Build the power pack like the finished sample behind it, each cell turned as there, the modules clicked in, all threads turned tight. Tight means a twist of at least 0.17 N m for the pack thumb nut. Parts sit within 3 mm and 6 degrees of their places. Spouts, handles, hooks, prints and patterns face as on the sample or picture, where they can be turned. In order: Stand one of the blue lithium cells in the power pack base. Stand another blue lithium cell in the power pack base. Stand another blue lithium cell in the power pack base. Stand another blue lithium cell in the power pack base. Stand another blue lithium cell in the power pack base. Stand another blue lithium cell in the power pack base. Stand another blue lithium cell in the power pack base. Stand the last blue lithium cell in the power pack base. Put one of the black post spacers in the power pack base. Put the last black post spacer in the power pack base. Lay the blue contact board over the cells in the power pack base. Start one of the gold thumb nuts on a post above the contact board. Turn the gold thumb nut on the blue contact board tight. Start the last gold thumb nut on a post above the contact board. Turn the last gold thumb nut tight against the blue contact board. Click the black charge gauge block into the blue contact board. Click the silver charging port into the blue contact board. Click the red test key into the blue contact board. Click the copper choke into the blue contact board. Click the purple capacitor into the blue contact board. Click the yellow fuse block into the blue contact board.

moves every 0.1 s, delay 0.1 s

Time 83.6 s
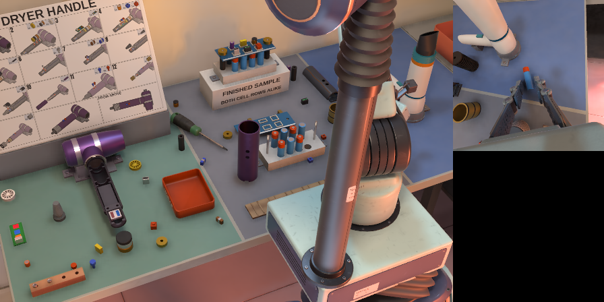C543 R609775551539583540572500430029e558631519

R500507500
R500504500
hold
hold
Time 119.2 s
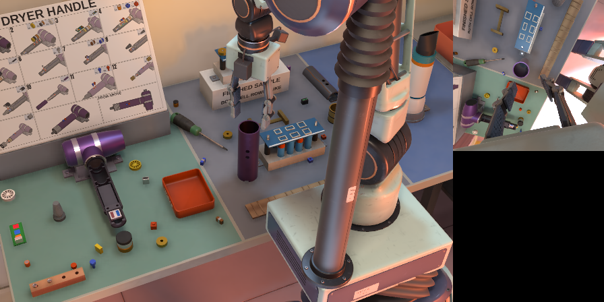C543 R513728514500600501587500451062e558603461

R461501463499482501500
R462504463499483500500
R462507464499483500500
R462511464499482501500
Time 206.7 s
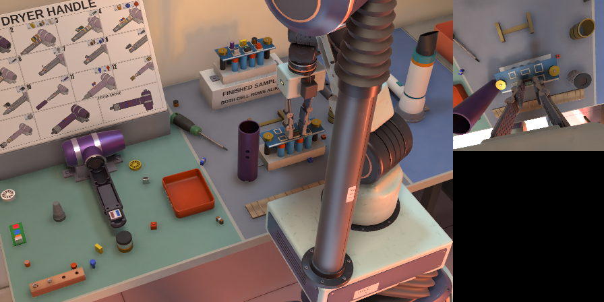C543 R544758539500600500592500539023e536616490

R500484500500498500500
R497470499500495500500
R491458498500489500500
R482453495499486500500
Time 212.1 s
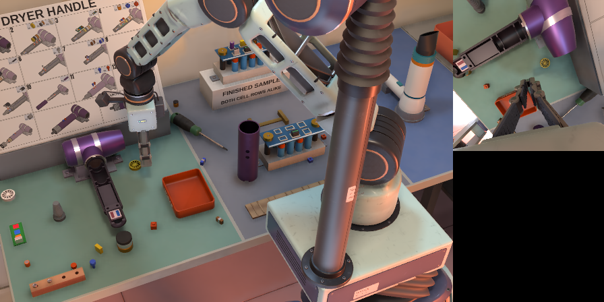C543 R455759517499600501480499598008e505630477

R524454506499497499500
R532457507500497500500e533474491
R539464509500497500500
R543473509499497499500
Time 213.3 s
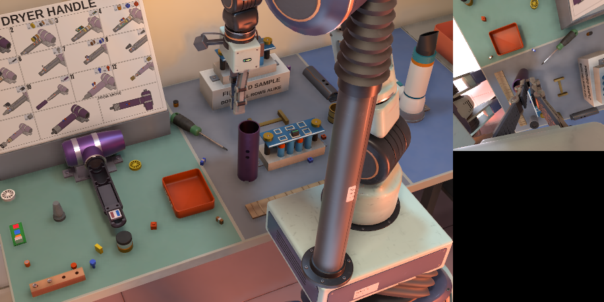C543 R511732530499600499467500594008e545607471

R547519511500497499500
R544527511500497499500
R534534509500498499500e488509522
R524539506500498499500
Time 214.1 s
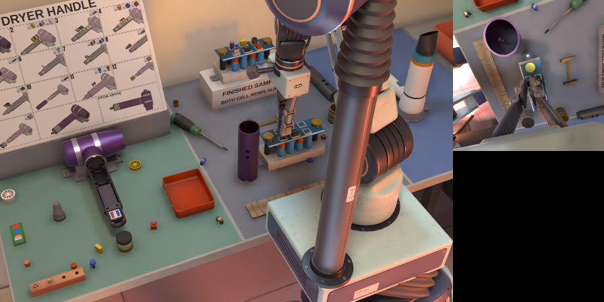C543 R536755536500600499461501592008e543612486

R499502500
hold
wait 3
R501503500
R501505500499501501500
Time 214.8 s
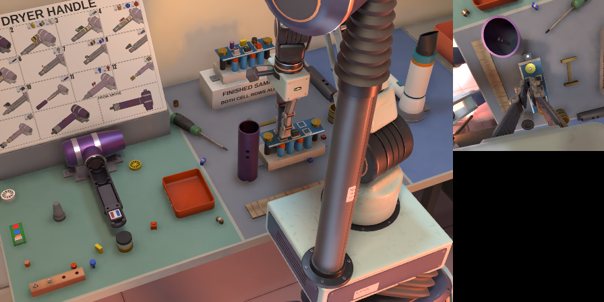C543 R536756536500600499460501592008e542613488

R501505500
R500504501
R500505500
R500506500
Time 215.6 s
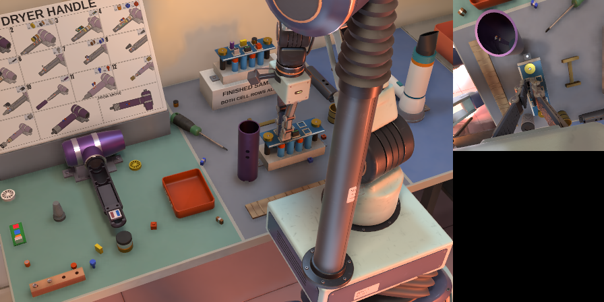C543 R536758536499600499461500592008e542614491

hold
hold
R500511499
R500504499
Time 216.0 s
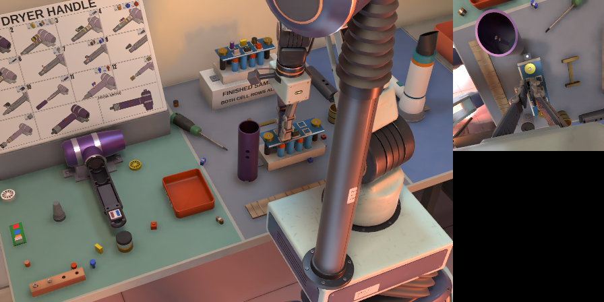C543 R536758536499600499461500592008e542614491

R500501499
R500500499
R500499499
hold
hold
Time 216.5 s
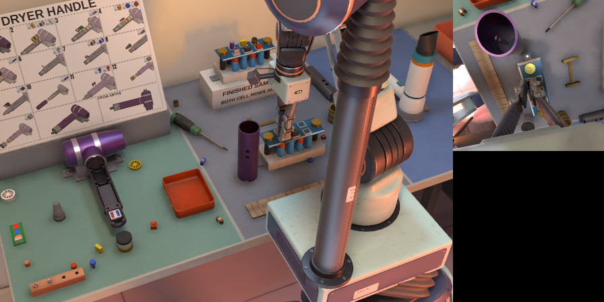C543 R536758536499600499461501592008e542614490

R500499499499500500510
R500499499499500500507
hold
hold
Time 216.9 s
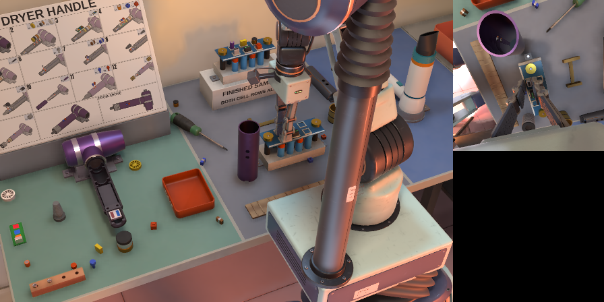C543 R536758536499600498461501592016e542614490

R500494501500499500500
R500484500500498500500
R497471498500495500500
R492457495500490500500
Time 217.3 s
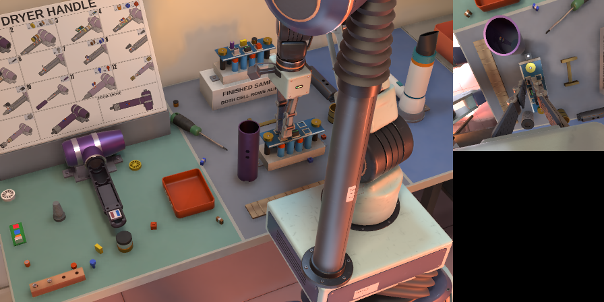C543 R536753536499600498459501591015e544612488

R485453489500487500500
R477456483500487500500
R470465477500487500500
R463471473499486500500
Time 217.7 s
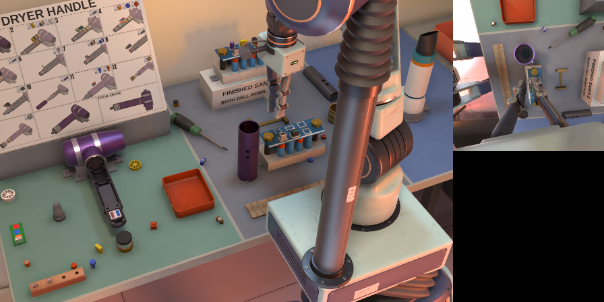C543 R528734531499600499443500582015e553605472

R460480470499486500500
R456486469499486500500
R456491469500486500500
R455495468500486500500
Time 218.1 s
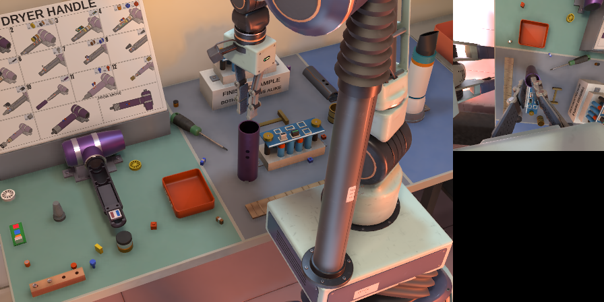C543 R511725518500600499427501568015e557604464

R456499468499486500500
R456502469499486501500
R456506468499486501500
R457509469500487501500
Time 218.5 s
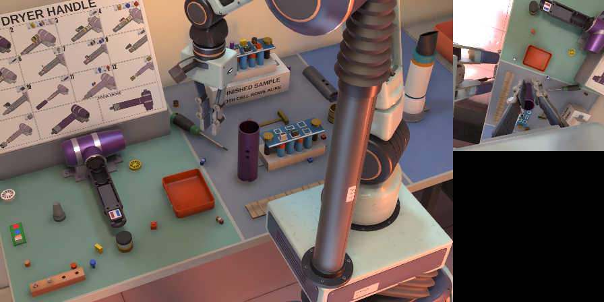C543 R491725503501600499414501551015e552604463

R458516470500487501500e470507501
R461523472500486501500
R464529475500486501500
R469536479500487501500
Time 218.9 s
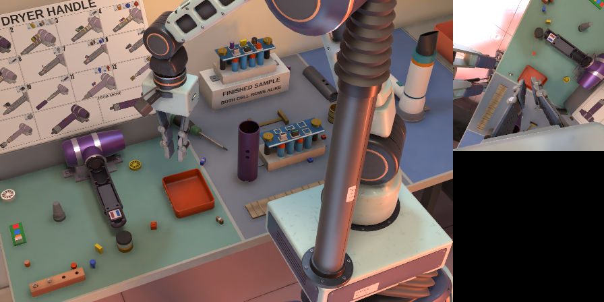C543 R474733490501600499405501532015e539607464

R474543482500486501500
R480548486500486501500
R486550491500486501500
R491551495500487501500
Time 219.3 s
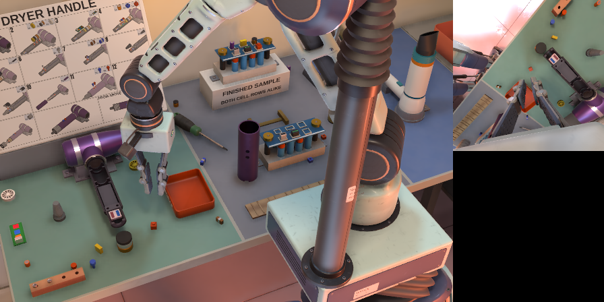C543 R463753483501600499401501511015e521615467

R495544498500489501500
R499531499500493501500
R500517500500496501500
R501509501
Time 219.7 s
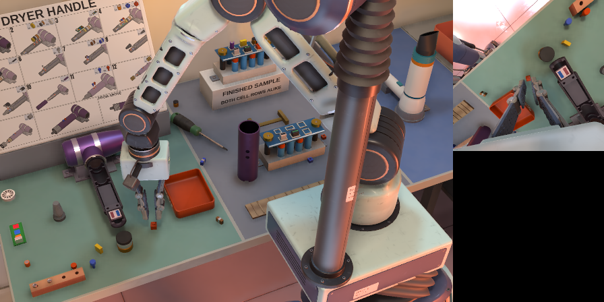C543 R461769481501600499400501497015e509625471

R500505501
hold
hold
hold
hold
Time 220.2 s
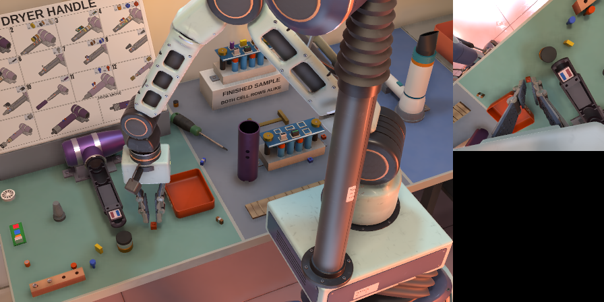C543 R461771482500600499400500496015e508627472

hold
R501506500500500500510
R501513500501500500500e492507496
R500514500e491508496
R500511499e493506499
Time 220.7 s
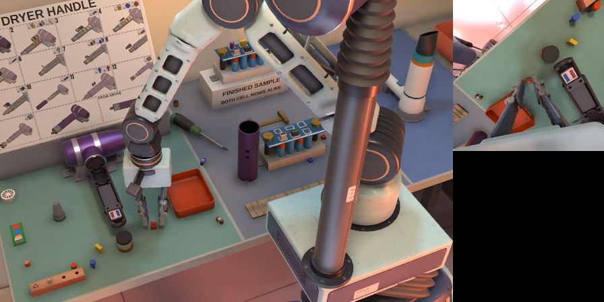C543 R462775482501600500400501496026e506628472

R500506500e496503500
hold
hold
hold
R500500500500500500475
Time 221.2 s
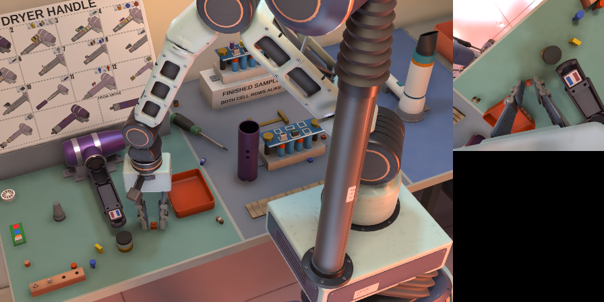C543 R462777481500600500400500496025e504630472

hold
hold
hold
hold
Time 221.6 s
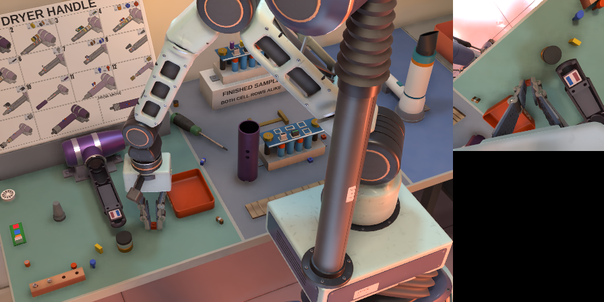C543 R462777481500600500400500496013e504630472

hold
hold
hold
R500495500500501500500
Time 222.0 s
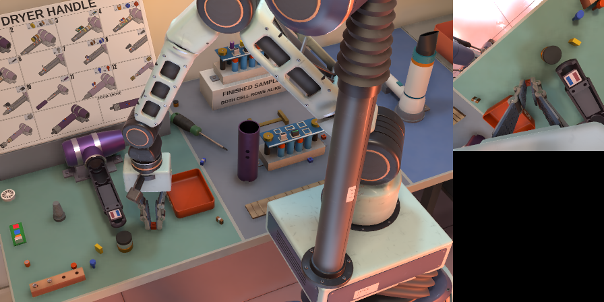C543 R462777481500600500400500496012e504630472

R500485500500502500500
R502471501500505500500
R505458503500510500500
R509451506499512500500
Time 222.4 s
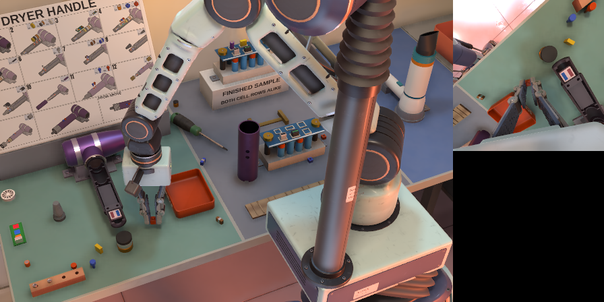C543 R462770482500600500400500500012e508625470

R514450509499513500500
R520454513500513499500
R526459517500512499500
R532464521499513499500
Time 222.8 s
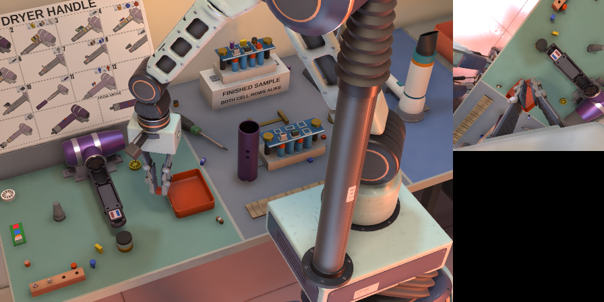C543 R468749486500600500402500519012e525614467

R536470524499513499500
R538477526500512499500
R541482528500513499500
R542488528500512499500
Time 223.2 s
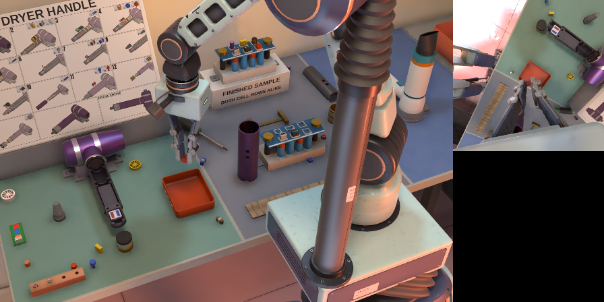C543 R483735496500600500407500537012e542607465

R543491529500512499500
R544495530500513499500
R544498530500513499500
R543500529500512499500
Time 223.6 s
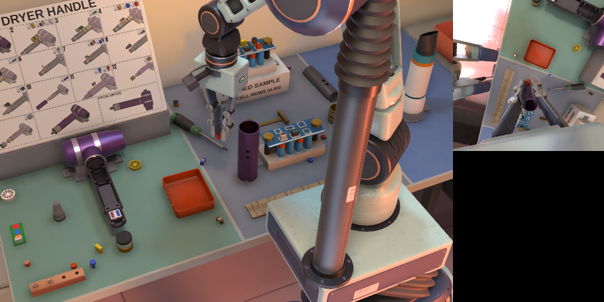C543 R502731509500600499416500555012e552604464

R543501529501512499500
R544504530501513499500
R544506530500513499500
R544508530500512499500
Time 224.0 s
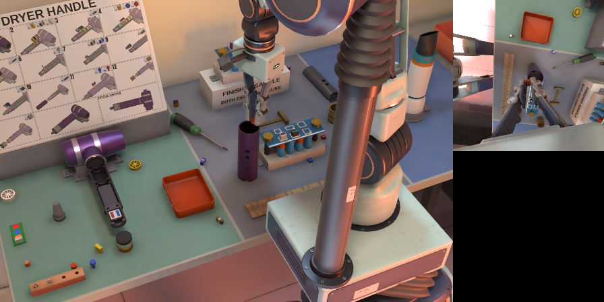C543 R521731522500600499428501570012e556604465

R542511529501512499500e493503515
R540516528501513499500
R538521527501512499500
R534529524501512499500
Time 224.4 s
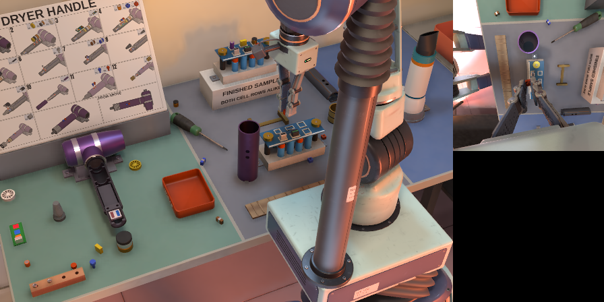C543 R539736534500600499443501582012e554605473

R526536518501512500500
R517535511501510500500
R508527505501506499500
R501516501500503499500
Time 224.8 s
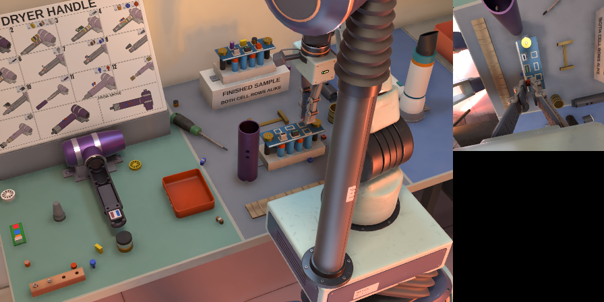C543 R551751542500600499458501591012e549611489

R499509500500501500500
hold
R500501500
hold
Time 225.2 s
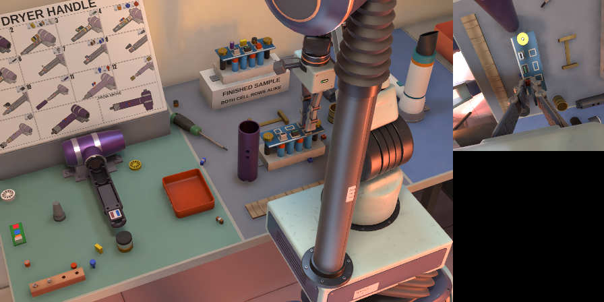C543 R551756543500600499460501592012e547614493

hold
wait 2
R500502500
R500504500
R500505500
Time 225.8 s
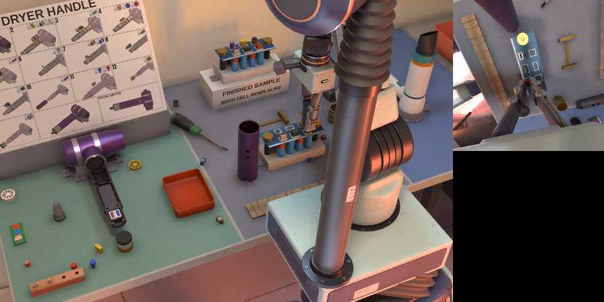C543 R551756543500600499460501592012e547614493

R500505500
R500505500
R500506500
R500508499
